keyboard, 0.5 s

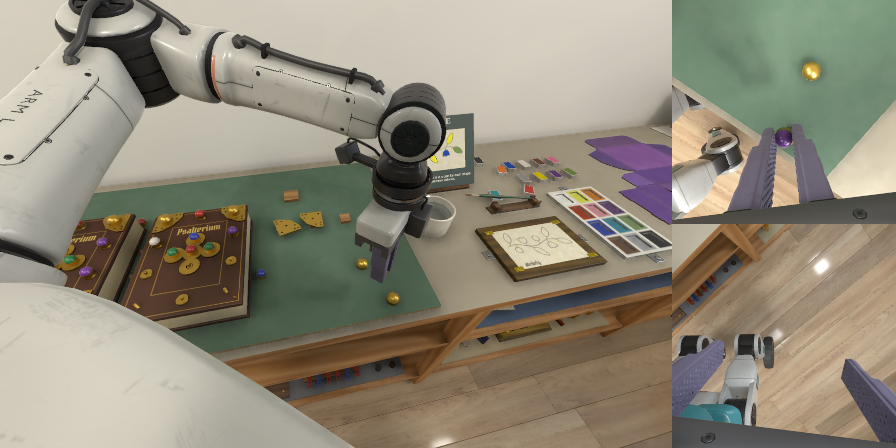R 385 181 -7, 0 100 0, 80 0 -60, 128. L 80 372 252, 1 100 1, 55 -1 83, 18. Base. Head 27 46. Camera 476, 0 72 69, 100 0 0

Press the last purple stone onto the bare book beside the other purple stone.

L> a146 r4 w20 x18
